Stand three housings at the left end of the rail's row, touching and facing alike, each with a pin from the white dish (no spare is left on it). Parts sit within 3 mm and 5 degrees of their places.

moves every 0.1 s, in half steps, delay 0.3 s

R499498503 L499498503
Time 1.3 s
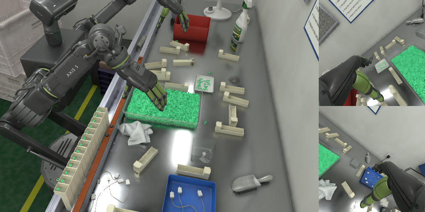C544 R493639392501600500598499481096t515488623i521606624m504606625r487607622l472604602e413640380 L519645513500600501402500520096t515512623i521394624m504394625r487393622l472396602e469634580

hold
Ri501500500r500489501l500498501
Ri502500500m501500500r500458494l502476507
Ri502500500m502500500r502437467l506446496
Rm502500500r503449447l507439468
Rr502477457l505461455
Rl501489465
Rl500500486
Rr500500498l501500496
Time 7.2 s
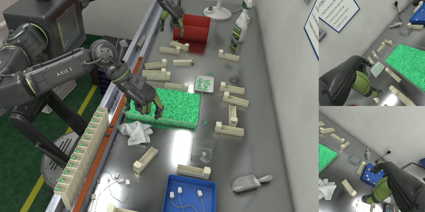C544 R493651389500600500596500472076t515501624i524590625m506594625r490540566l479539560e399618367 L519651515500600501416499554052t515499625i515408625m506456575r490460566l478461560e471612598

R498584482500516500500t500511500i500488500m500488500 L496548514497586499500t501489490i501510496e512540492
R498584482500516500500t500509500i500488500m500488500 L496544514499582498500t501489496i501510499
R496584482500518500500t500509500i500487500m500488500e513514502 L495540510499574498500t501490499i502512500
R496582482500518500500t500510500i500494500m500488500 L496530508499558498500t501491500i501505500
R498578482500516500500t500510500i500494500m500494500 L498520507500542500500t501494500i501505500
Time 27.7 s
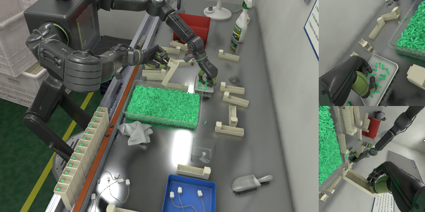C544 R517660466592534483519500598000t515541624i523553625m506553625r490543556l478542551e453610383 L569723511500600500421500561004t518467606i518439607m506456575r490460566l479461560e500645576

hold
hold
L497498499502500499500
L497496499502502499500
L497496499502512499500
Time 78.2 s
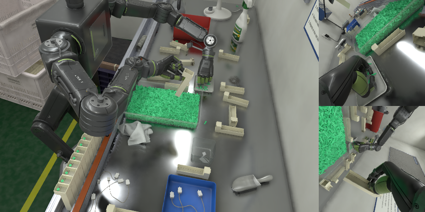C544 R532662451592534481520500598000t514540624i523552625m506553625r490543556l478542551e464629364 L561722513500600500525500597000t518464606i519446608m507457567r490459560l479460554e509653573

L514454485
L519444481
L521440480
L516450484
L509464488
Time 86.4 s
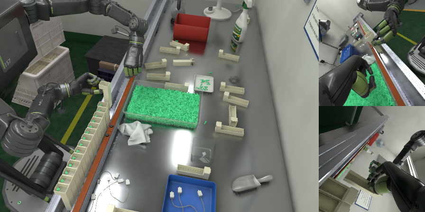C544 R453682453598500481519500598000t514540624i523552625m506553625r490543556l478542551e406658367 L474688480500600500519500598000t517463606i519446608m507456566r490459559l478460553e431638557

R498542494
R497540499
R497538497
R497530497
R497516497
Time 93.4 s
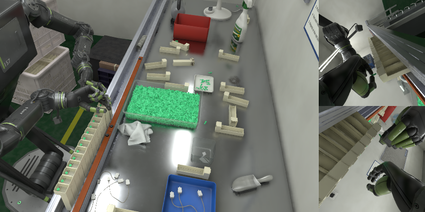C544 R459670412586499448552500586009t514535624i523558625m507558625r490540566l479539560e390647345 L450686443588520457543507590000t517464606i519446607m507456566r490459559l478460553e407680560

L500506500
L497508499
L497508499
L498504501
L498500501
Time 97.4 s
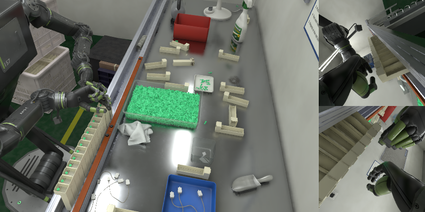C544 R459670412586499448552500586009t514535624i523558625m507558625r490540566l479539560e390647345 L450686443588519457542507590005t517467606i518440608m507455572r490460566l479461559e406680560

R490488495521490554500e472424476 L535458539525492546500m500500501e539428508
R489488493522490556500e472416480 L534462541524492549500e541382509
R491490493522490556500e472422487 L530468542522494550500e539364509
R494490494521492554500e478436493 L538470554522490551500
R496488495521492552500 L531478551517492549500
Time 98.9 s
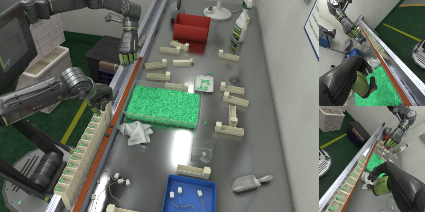C544 R455668409508600496521502598009t514535624i523558625m507558625r490540566l479539560e387619342 L473673482507600498521501598004t517467606i518440608m507456574r490460566l479461559e428634562

R496498501500500500500
hold
hold
hold
R498500501 L500500500
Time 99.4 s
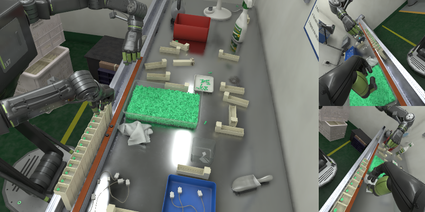C544 R454668409500600500519500598009t514535624i523558625m507558625r490540566l479539560e390621343 L473673484500600500519500598004t517467606i518440608m507456574r490460566l479461559e429634560

hold
hold
hold
B502501502
B508506510
B518514524
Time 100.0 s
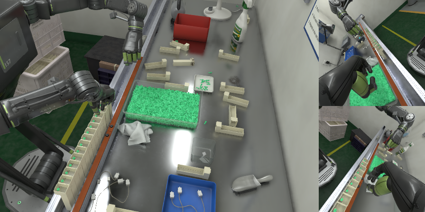C544 R454668409500600500519500598009t514535624i523558625m507558625r490540566l479539560e390621343 L474673484501600500519500598004t517467606i518440608m507456574r490460566l479461559e429634560

R505500507 B528522538
B536529548
B542535556
B545538561
L496496501500500500500 B545538563
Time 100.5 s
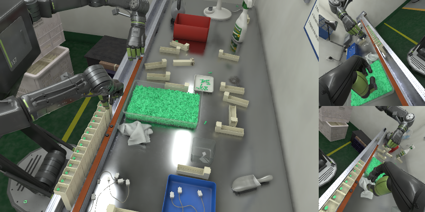C544 R464668420500600501513499599009t514535624i523558625m507558625r490540566l479539560e406621351 L479672496501600501513499599004t517467606i518440608m507456574r490460566l479461559e431634570

B544537560
B540534555
B534528547
B526521536
B517513522
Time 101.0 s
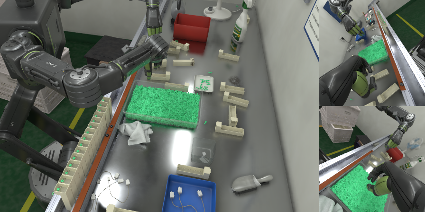C544 R499668466499600500490500599009t514535624i523558625m507558625r490540566l479539560e456621384 L496673544500600500490500599004t517467606i518440608m507456574r490460566l479461559e431634603

B506505509
hold
hold
hold
hold
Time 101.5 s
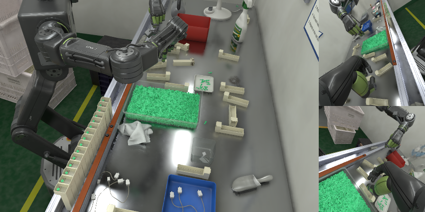C544 R511668493499600499478501598009t514535624i523558625m507558625r490540566l479539560e478621405 L499673570500600500478500598004t517467606i518440608m507456574r490460566l479461559e427634621

hold
hold
hold
hold
hold
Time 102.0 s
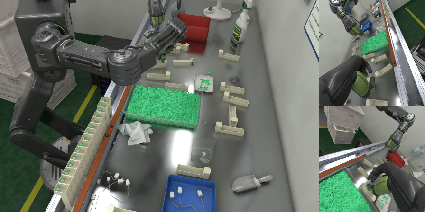C544 R511668492499600500478500598009t514535624i523558625m507558625r490540566l479539560e478621406 L499673568500600500478500598004t517467606i518440608m507456574r490460566l479461559e428634620

R505510521500504500500
R515524548500508500500
R521536571500512500500
R524542585499516498500
R523546589499518498500e529508577
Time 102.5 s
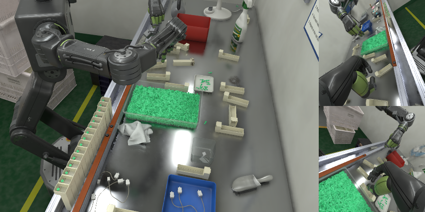C544 R511669493500600500479500598009t514535624i523558625m507558625r490540566l479539560e479621407 L498673568500600500478500598004t517467606i518440608m507456574r490460566l479461559e428634620

R523546589501518497500e527512584
R524546585501516497500e520518582
R523552577501514497500
R516560556501510497500
R509562533501506497500
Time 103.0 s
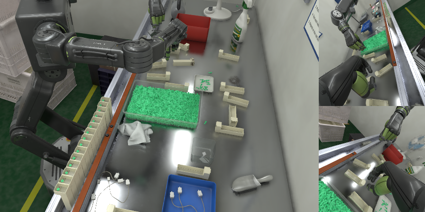C544 R518681516499600500493500600009t514535624i523558625m507558625r490540566l479539560e487624426 L499673568500600500478500598004t517467606i518440608m507456574r490460566l479461559e428634620

R504558511499504498500
R499544503
R497524499
R497506497502500499500
hold
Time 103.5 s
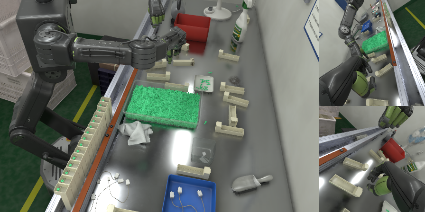C544 R522696530500600500501500600009t514535624i523558625m507558625r490540566l479539560e489633440 L499673569500600500478500598004t517467606i518440608m507456574r490460566l479461559e428635620

R497496499
hold
hold
R499496496
hold
hold
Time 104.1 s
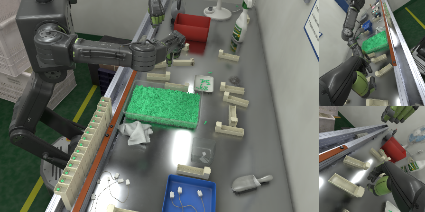C544 R522700530500600500502500600009t514535624i523558625m507558625r490540566l479539560e489635441 L499673569500600500478500598004t517467606i518440608m507456574r490460566l479461559e428635620

hold
R478510491 Le503492497
R460522482
R457524481500502500500
R462524484
R480508490
hold
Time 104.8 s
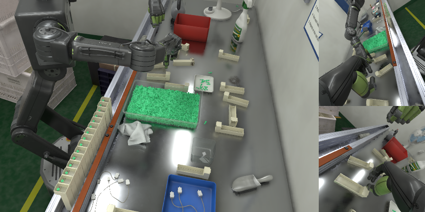C544 R517703528500600500502500600009t514535624i523558625m507558625r490540566l479539560e489633438 L499673569500600500478500598004t517467606i518440608m507456574r490460566l479461559e427633620

hold
hold
R497510499
R497522497
R497528497
R497528499
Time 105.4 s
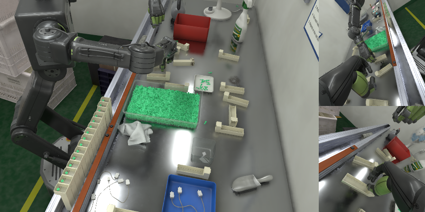C544 R513706527500600500503500600009t514535624i523558625m507558625r490540566l479539560e489634435 L499673569500600500478500598004t517467606i518440608m507456574r490460566l479461559e427634620

R497524499
R499520498500498500500
R499512498
hold
hold
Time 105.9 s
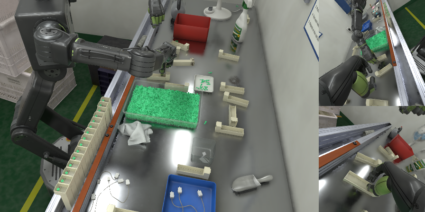C544 R513713527500600500503500600009t514535624i523558625m507558625r490540566l479539560e488639437 L499673568500600500478500598004t517467606i518440608m507456574r490460566l479461559e427634620

hold
Rt501505500i500497501m500495500
hold
Rt500505500i500495500m500495500
Rt500505500i500494500m500495500
Rt500502499i500498499m499498499
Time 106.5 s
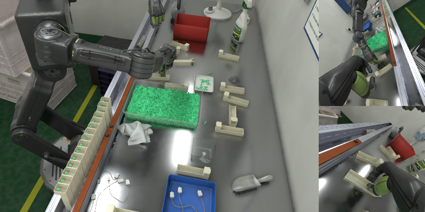C544 R513715527500600500502500600005t515537624i524557626m507556625r490540566l479539560e488640437 L499673568500600500478500598004t517467606i518440608m507456574r490460566l479461559e427634620

Rt501507497i499497498m499497498r500500498l500501498
Rt501512495i499495497m499495497r500500497l501500497
Rt502513495m500495497l501500497
Ri499494498m500494497r500500497l501500497
R497486499t501511496r500500497
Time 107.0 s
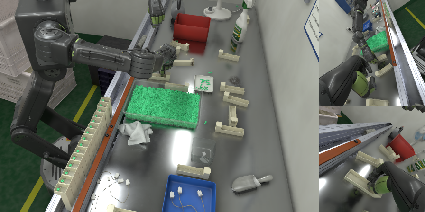C544 R513715527500600500502500600000t515540624i523554625m506553625r490540565l479539559e488640437 L499673569500600500478500598004t517467606i518440608m507456574r490460566l479461559e427634620

R497466499l500500498
R499446498r500501497l500500498e502466495
R499430498e504456494
R497418497499500498500r500501497l500501498 Le502502499
R491412493499498492500
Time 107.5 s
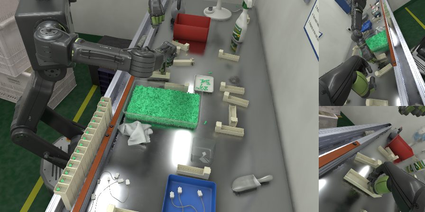C544 R513710527500600500502500600000t515541624i524553625m507553625r490540561l479539555e488639436 L499673568500600500478500598004t517467606i518440608m507456574r490460566l479461559e427634620

R489408487503496473500
R481424475504494456500r500501498l500501499
R477436470505492447500e478414461
R473452471505488449500
R472462474506488451500e485498452
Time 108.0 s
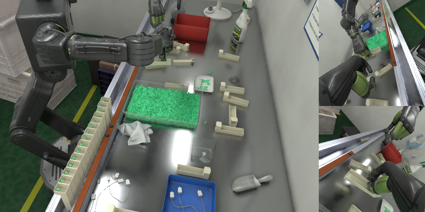C544 R512688525515599501500499600000t515541624i524553625m507553625r490541557l478540552e488623431 L499673569500600500478500598004t517467606i518440608m507456574r490460566l479461559e427634620

R473462471506488445500e489546438
R473452467506486432500e486556437
R475448466506486428500e484550442
R476450468508488432500e482542455
R480458473507490442500
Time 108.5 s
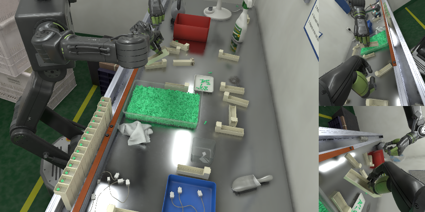C544 R508676519556582509490497599000t515541624i524553625m507553625r490542556l478541552e483615417 L499673569500600500478500598004t517467606i518440608m507456574r490460566l479461559e427633620

R485470482504492458500
R492482490502496476500
R496494495500498489500
hold
hold
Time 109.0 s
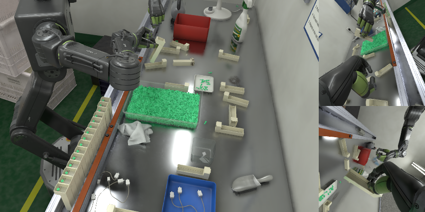C544 R503662511591537520479500598000t515541624i524553625m507553625r490542556l478541552e478626405 L499673568500600500478500598004t517467606i518440608m507456574r490460566l479461559e427633620

L497498499
hold
hold
R500500500
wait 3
B501499496
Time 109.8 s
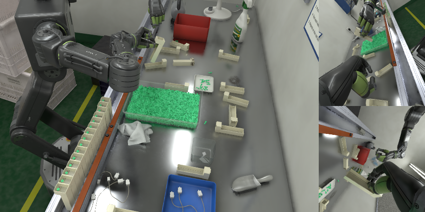C544 R503662511592534520478500598000t515541624i524553625m507553625r490542556l478541552e477627404 L499673568500600500478500598004t517467606i518440608m507456574r490460566l479461559e428633620

B504498484
B507495467
B510492453
B512490442
B514489435
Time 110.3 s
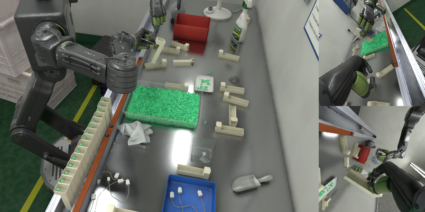C544 R504662509592534519480500598000t515541624i524553625m507553625r490542556l478541552e476627402 L500673566500600500480500598004t517467606i518440608m507456574r490460566l479461559e431633619

B514489432
B514489434
B513490439
B511491448
B508494460
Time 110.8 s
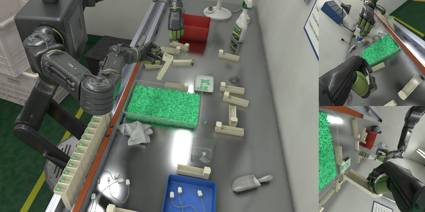C544 R512662474594535495505500600000t515541624i524553625m507553625r490542556l478541552e461627381 L523673531500600500505500600004t517467606i518440608m507456574r490460566l479461559e464633603

B505496475
hold
hold
hold
hold
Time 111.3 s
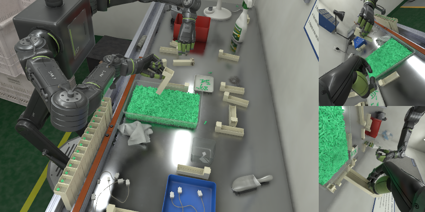C544 R512662452592535481520500598000t515541624i524553625m507553625r490542556l478541552e445627367 L532673507500600501520499598004t517467606i518440608m507456574r490460566l479461559e488633585

hold
hold
hold
hold
hold
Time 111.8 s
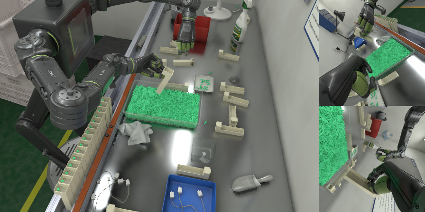C544 R512662454592535481520500598000t515541624i524553625m507553625r490542556l478541552e445627367 L531673508500600500520500598004t517467606i518440608m507456574r490460566l479461559e487633584

hold
L513514502500484500500
Rt502511496i498493497r500501500l500501499 L531532504500464500500
L545548507500448500500
L554558509500436500500
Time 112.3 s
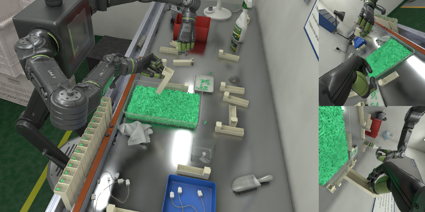C544 R512662453592534481520500598000t515541624i524553625m507553625r490542556l478541552e445627367 L532673508501600500518500598004t517467606i518440608m507456574r490460566l479461559e488633584

L558564509500430500500
L562564508499428498500e502512495
L562566508499428498500e510506486
L562566508499428498500
L560564507499430498500
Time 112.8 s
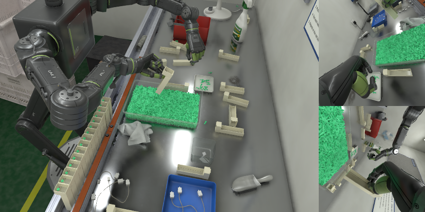C544 R512662453592535481520500598000t515540624i524553625m507553625r490543556l478542551e445627367 L546689510499600501464499593004t517467606i518440608m507456574r490460566l479461559e486637586

L555564506499436498500
L537560504499454498500
L520554502501474497500
L507544502502488499500
L500534500
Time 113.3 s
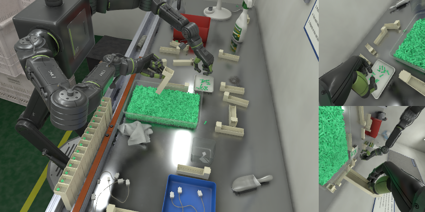C544 R512662453592535481520500598000t515540624i524553625m507553625r490543556l478542551e445627367 L562707512499600499416500554004t517467606i518440608m507456574r490460566l479461559e489641580

L498518501
hold
hold
L497498499
hold
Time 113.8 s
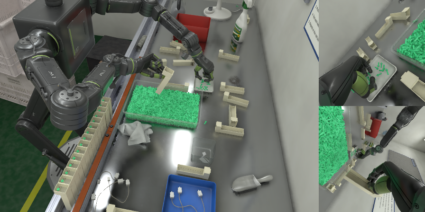C544 R512662453592534481520500598000t515540624i524553625m507553625r490543556l478542551e445627367 L564717512499600500412499547004t517467606i518440608m507456574r490460566l479461559e491647576

hold
hold
L496496499
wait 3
L498500501
L497504499
L497508497499498498500
L496508495
L496508495
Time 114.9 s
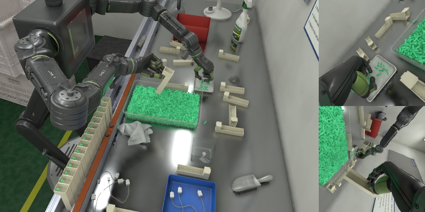C544 R512662453592535481520500598000t515540624i524553625m507553625r490543556l478542551e445627367 L564717512500600500412500547004t517467606i518440608m507456574r490460566l479461559e491647576

L499508498
L498508501
L497508499
L497508499
L498506501
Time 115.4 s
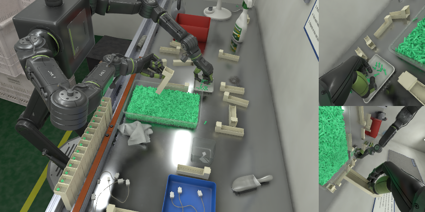C544 R512662453592535481520500598000t515540624i524553625m507553625r490543556l478542551e445627367 L564720511500600500411500547004t517467606i518440608m507456574r490460566l479461559e491649575

L498504501
Rt501511497i499495498m499494497 L497504499
L497504499
L498504501
hold
